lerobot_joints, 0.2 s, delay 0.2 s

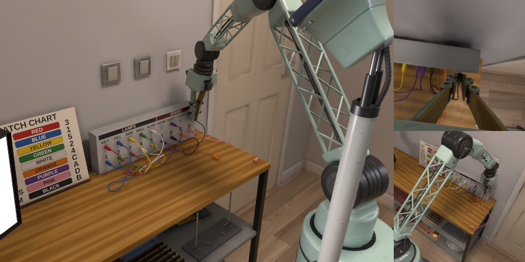R joints 14 38 94 5 37 -17, 886 -195 136, 20 0 -98, -1 -100 0, 12. Torso joints 31. Camera -284 1011 849, 62 -66 -43, -71 -70 4
{"j1.pos": 13.9, "j2.pos": 37.5, "j3.pos": 94.1, "j4.pos": 4.5, "j5.pos": 37.1, "j6.pos": -16.6, "grip.pos": 7, "t1.pos": 30.5}

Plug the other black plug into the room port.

{"j1.pos": 13.6, "j2.pos": 38.3, "j3.pos": 92.6, "j4.pos": 4.7, "j5.pos": 37.0, "j6.pos": -16.5, "grip.pos": 1, "t1.pos": 30.5}
